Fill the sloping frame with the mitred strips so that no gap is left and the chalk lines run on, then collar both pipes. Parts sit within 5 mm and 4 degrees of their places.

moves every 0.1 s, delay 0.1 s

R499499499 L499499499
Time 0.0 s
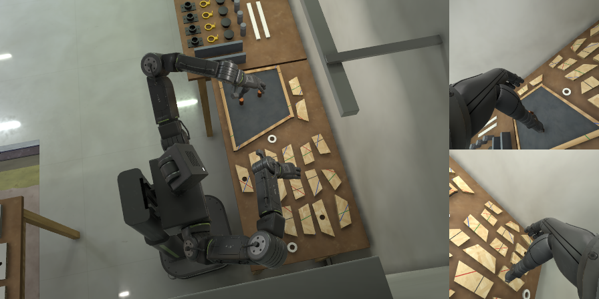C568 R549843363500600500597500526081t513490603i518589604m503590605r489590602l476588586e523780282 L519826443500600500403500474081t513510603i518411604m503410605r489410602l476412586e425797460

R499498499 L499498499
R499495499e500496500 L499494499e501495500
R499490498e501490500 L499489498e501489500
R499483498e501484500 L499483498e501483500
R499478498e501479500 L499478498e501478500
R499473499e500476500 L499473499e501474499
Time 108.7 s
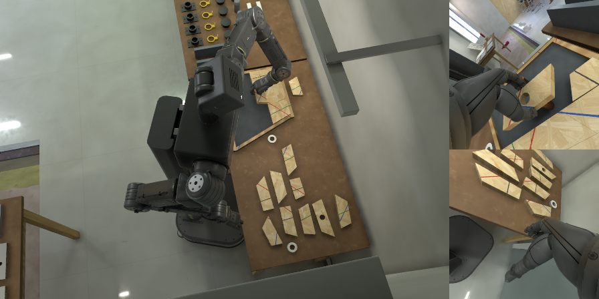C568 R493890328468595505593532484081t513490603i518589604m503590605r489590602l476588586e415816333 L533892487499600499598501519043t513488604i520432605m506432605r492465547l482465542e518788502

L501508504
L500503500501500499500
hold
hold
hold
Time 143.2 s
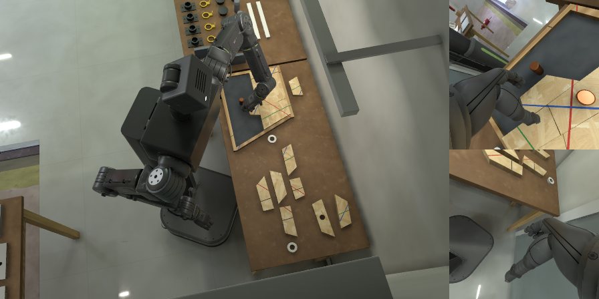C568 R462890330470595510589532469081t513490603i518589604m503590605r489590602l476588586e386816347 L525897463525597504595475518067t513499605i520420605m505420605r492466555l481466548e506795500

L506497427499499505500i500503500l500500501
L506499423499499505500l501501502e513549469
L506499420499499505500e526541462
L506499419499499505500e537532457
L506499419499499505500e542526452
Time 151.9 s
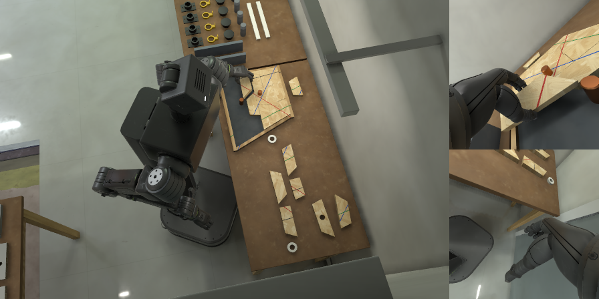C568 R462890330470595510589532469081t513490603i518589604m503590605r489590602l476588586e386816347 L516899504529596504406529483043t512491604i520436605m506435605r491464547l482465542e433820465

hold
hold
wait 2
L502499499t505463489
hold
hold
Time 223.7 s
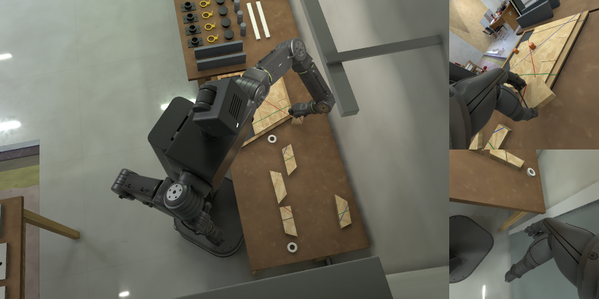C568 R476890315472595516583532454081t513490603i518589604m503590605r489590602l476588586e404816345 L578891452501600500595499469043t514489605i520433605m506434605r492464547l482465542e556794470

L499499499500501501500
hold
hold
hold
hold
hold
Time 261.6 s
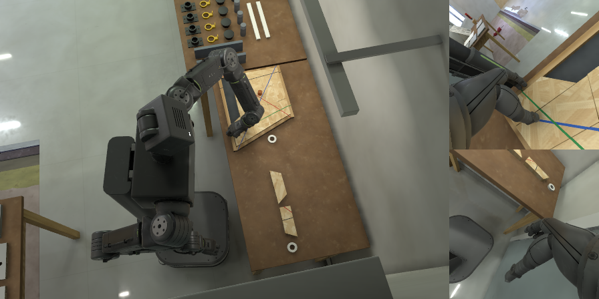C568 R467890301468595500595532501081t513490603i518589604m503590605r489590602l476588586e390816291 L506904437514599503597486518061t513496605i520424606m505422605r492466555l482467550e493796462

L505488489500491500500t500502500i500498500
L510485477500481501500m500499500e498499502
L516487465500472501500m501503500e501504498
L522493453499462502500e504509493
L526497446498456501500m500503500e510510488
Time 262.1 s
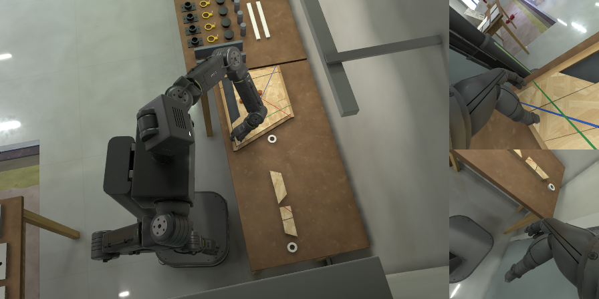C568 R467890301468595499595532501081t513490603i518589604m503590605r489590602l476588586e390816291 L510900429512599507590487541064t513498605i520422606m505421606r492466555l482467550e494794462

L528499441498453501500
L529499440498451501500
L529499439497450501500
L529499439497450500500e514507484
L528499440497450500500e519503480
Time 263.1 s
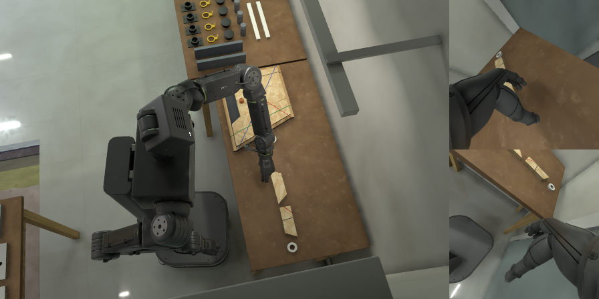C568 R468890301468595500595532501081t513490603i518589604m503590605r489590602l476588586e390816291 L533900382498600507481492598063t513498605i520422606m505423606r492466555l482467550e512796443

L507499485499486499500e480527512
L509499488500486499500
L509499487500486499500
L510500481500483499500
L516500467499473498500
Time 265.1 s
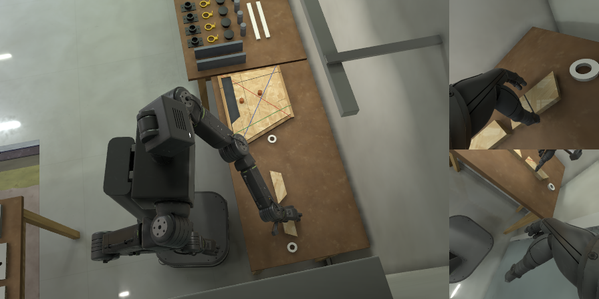C568 R467890300468595500595532501081t513490603i518589604m503590605r489590602l476588586e390816291 L559904329500600500401500484063t513498605i520422606m505423606r492466555l482467550e499829385

hold
hold
L499500501
L499500502
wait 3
L499505501t500498500i500502500m500503500
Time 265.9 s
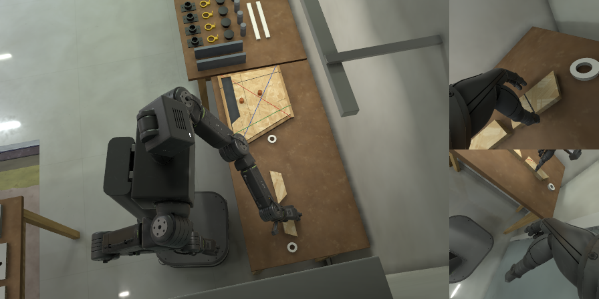C568 R467890300468595500595532501081t513490603i518589604m503590605r489590602l476588586e390816291 L559904329500600500401500484063t513498605i520422606m505423606r492466555l482467550e499829385

L499511501t500496500i500504500m500504500
L498513501m500505500e500497490
L499510500t500496500i500504500m500505500e502496491
L499505501t500496500i500504500m500505500
L500502501i500504500m500505500
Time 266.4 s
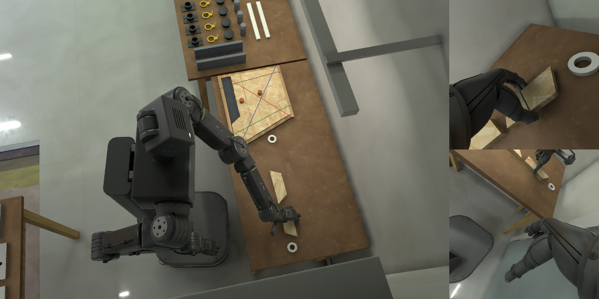C568 R467890300468595500595532501081t513490603i518589604m503590605r489590602l476588586e390816291 L559908329500600500401500484054t513494605i520427606m505429606r492466555l482467550e499828382

Lt500496500i500504500m500505500
Li500504500m500506500
Lt500501500i500504500m500500499
Li500505500
Li500502500
Lt501486499i499505499m500508499r500500499l500500499
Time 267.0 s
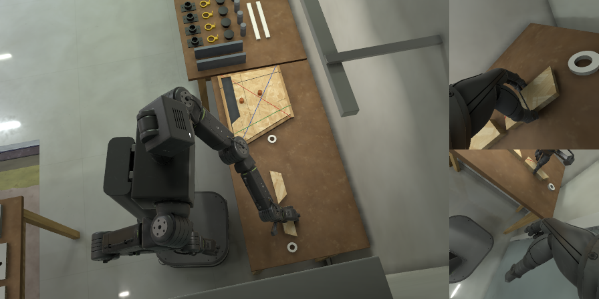C568 R467890300468595500595532501081t513490603i518589604m503590605r489590602l476588586e390816291 L559908329500600500401500484048t513493605i520433606m505432605r492466555l482467550e499828382

Lt502472495i499511498m500514497r500500497l500500498
Lt503462490i498517496m500518495
Ll501500498
Lt503463489i498519496m500520494r500500498l501500498
Lr500500498
Lr500500498l500500498
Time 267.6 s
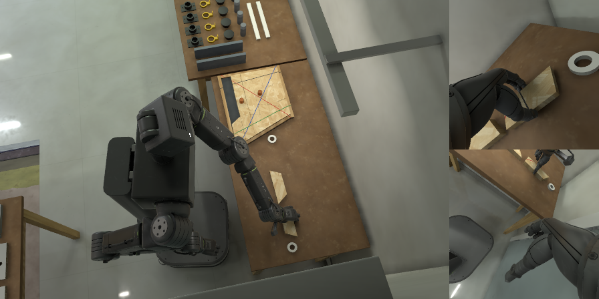C568 R468890300468595500595532501081t513490603i518589604m503590605r489590602l476588586e390816291 L559908329500600500401500484043t513490605i520434605m505434605r492466552l483467547e499828382

L500498502
L502486508t502463489r500500498l500500498
L506470517500500501500
L511459534500500503500
L515456548500500504500r500499498l500499499e519491563
L517464561500500505500e515488566
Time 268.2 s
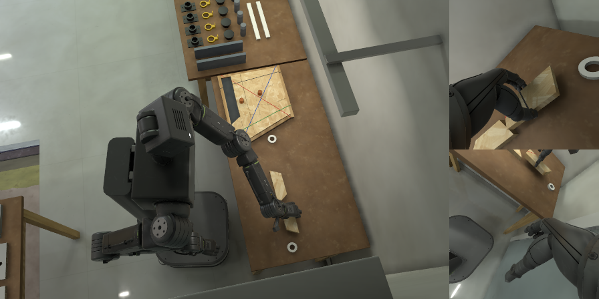C568 R467890300468595500595532501081t513490603i518589604m503590605r489590602l476588586e390816291 L561901334499600500401499484043t513490605i520434605m506434605r492466549l482467545e502828392

L517475567499500505500e509487564
L515486571499500506500e502488560
L512493571499500505500e498489556
L509497571500500505500e494488552
L505499570500500505500e491488549
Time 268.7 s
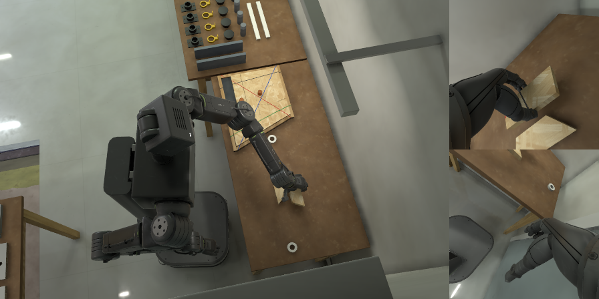C568 R468890301468595500595532501081t513490603i518589604m503590605r489590602l476588586e390816291 L567890362491600498402491484043t513490605i520434605m506434605r492466548l482466544e506823419

L502499570500500504500e488487547
L498499569500499504500e486486546
L495499568e483485544
L492499567500500503500e481484543
L488499567e478484541
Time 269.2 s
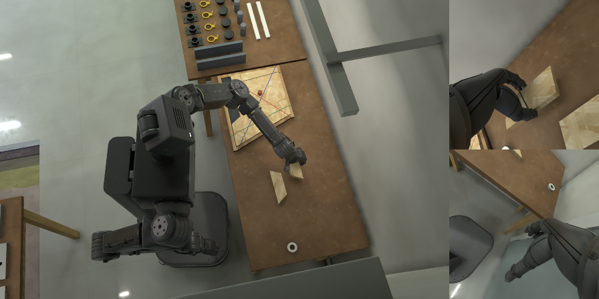C568 R468890301468595500595532501081t513490603i518589604m503590605r489590602l476588586e390816291 L568890393485599498402485484043t513490605i520434605m506434605r492466548l482466544e500817440

L485499566500500502500e476483540
L481499565e473482538
L478499564e472480536
L474499564
L471499563500499499500
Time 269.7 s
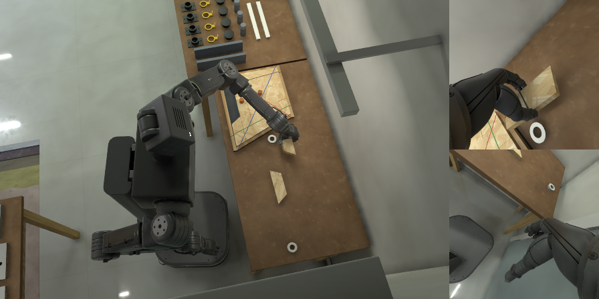C568 R468890301468595500595532501081t513490603i518589604m503590605r489590602l476588586e390816291 L561890422483599498403483484043t513490605i520434605m506434605r492466548l482466544e489810457

L468499563
L465499562500500498500
L461499561500500498500
L457499560501500497500
L454499559501500497500
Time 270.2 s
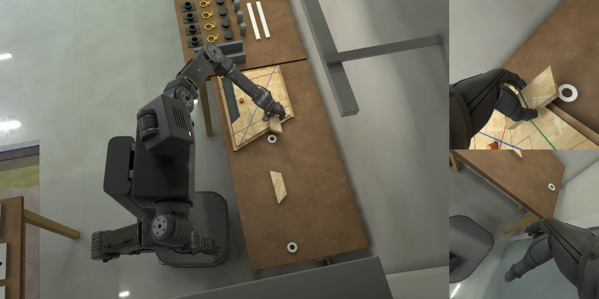C568 R467890301468595500595532501081t513490603i518589604m503590605r489590602l476588586e390816291 L545890452486599497402486483043t513490605i520434605m506434605r492466548l482466544e471797472

L451498559501500497500
L448498559501499496500
L446498557501499496500
L453499546501500497500
L464499532500500498500
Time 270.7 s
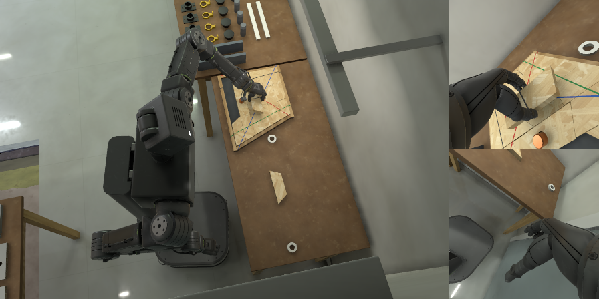C568 R467890301468595500595532501081t513490603i518589604m503590605r489590602l476588586e390816291 L525890476491600499402491482043t513490605i520434605m506434605r492466548l482466544e459787477

L473500523500500498500
L477500519
L477500519501500499500
L477500518501500499500e489497501
L479501515500500498500
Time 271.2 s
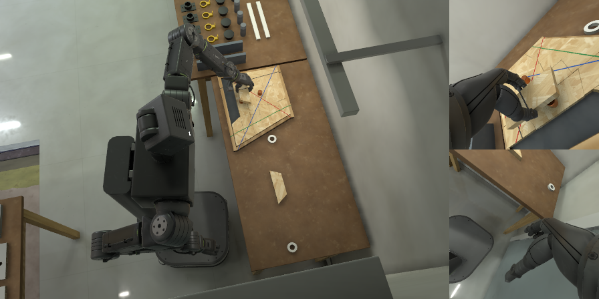C568 R467890301468595500595532501081t513490603i518589604m503590605r489590602l476588586e390816291 L512890488494600499402494482043t513490605i520434605m506434605r492466548l482466544e453782479

Re500501501 L485504506499501498500t503463488i499518496m498520493r500499499l500499499e465520495
L483501512500500498500e440537487
L479497518
L477494523503499498500
L479499519
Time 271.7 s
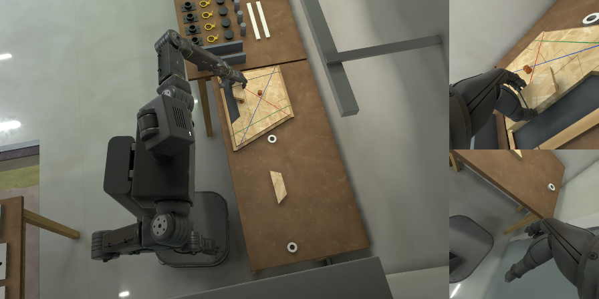C568 R467890301468595500595532501081t513490603i518589604m503590605r489590602l476588586e390816291 L504891494496600499402496483043t513490605i520434605m504434605r492465547l482465543e437791475

L479511518501500498500
L479521518501500498500
L484526512
L491523506
L497514501500500499500
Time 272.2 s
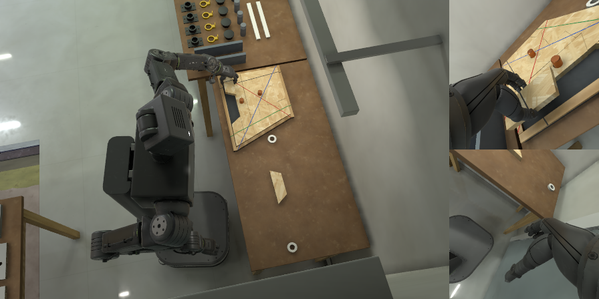C568 R467890301468595500595532501081t513490603i518589604m503590605r489590602l476588586e390816291 L494896502499600500402499483043t513490604i520434605m504434605r492465547l482465543e425806466

hold
hold
hold
L500499500
hold
hold
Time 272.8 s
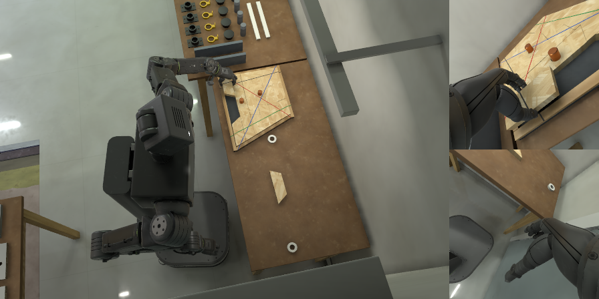C568 R467890301468595499595532501081t513490603i518589604m503590605r489590602l476588586e390816291 L493900503500600500402500483043t513490604i520434605m504434605r492465547l482465543e426811463

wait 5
L501499498
L502499497
Lt502463489m501520493r499499500
hold
hold
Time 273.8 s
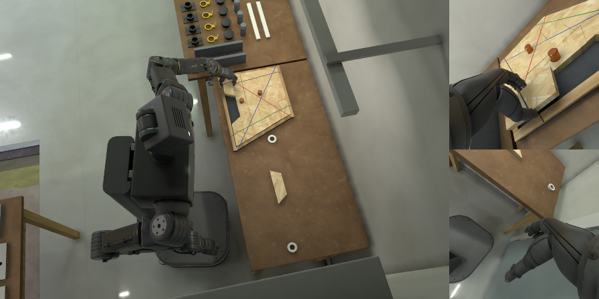C568 R467890301468595500595532501081t513490603i518589604m503590605r489590602l476588586e390816291 L494900502500600500402500483043t513490605i520434605m505434605r491464547l482465543e426810463

hold
L500501499
L500503499501501500500
L500505499
L501506499
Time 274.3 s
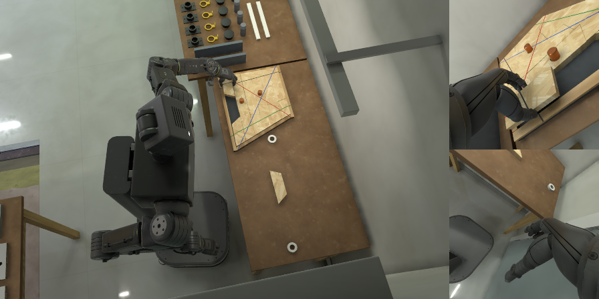C568 R467890301468595500595532501081t513490603i518589604m503590605r489590602l476588586e390816291 L493901502500600501401500483043t513490605i521434605m505434605r491464547l482465543e426811463

L502505498
L503503498
L503501498500500498500
L501501499501500494500
L499502499502500490500
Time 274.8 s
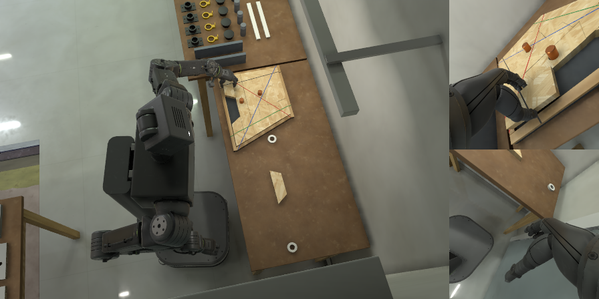C568 R467890301468595499595532501081t513490603i518589604m503590605r489590602l476588586e390816291 L494903502502600501401503484043t513490605i521434605m505434605r491464547l482465543e427814461

L497503498502500488500
L497502499502500489500
L499501500
hold
L501500501
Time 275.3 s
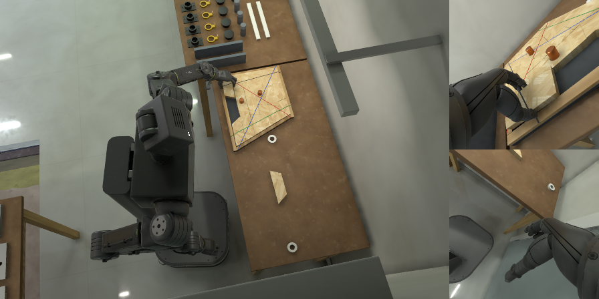C568 R467890301468595500595532501081t513490603i518589604m503590605r489590602l476588586e390816291 L494904502515599503403516484043t513490605i521434605m505434605r491464547l482465543e425822453

hold
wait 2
Lt502471494i498514498m499515496
L501500500t501490499i499505500m500506499
Lt500501500i500499500m500499500
Lt500501500
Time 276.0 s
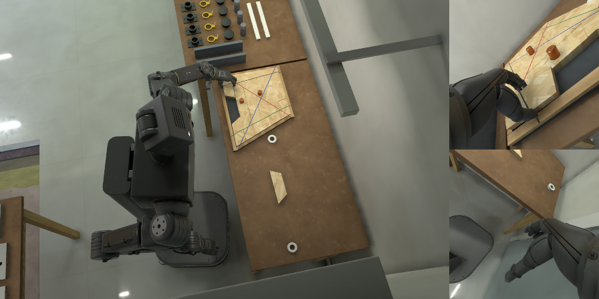C568 R467890301468595499595532501081t513490603i518589604m503590605r489590602l476588586e390816291 L494904502515599503403516484044t513491605i520434606m505434605r491464547l482465543e425822454

Lt499501500i500498500m500498500
Lt499501500i500498500m500498500
Lt499506499i500494500m500494500r500501501l500500501
Lt499507499i500492500m500492500r500500503l501502502
Li500495500m500495500r500501504l500502504
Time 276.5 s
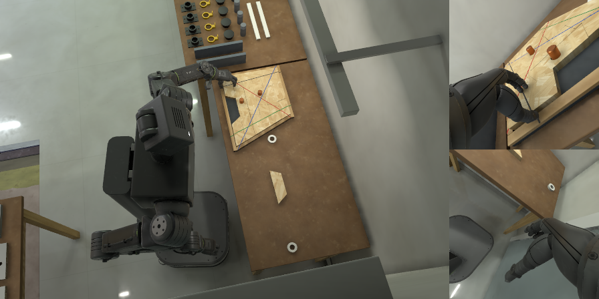C568 R467890301468595500595532501081t513490603i518589604m503590605r489590602l476588586e390816291 L494904503515599503403515484051t513493604i521430606m505431605r491464547l482465543e425822454

Ll500501503
Lt499501501i499501500r500502503l500500502
L500497498t499504501i499498500m500497500r500501504l501500501
L500488490l501500501
L500478479t500502500l500500501
